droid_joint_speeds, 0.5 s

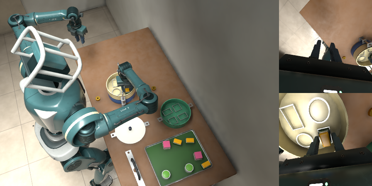R joints 84 12 -104 91 -96 75 20, 424 7 82, 0 0 -100, 87 -49 0, 39. L joints 123 84 -118 116 -85 92 -125, 364 398 227, 0 -1 -100, 41 -91 1, 28. Torso joints 408. Base. Camera -53 -742 1435, 32 42 -85, 78 -62 -1

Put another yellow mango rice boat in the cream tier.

[0.12, 0.09, 0.08, 0.11, 0.11, 0.11, -0.06, 0.65, 0.00, 0.00, 0.00, 0.00, 0.00, 0.00, 0.00, 0.75, 0.000, 0.000, 0.000, 0.000]
